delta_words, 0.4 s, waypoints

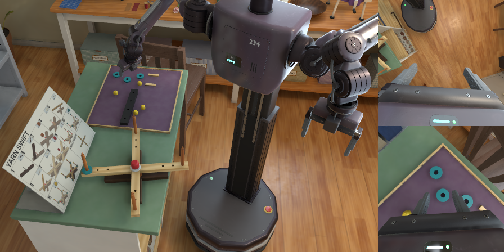R -310 1195 1528, -31 89 33, 72 0 70, 53. L 380 755 670, 0 100 0, 83 0 -56, 110. Base. Camera 2084, 1 72 69, 100 -1 0

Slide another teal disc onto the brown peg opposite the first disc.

R down 5 away 5 cw 1 L right 0 tipaway 0 B500500500
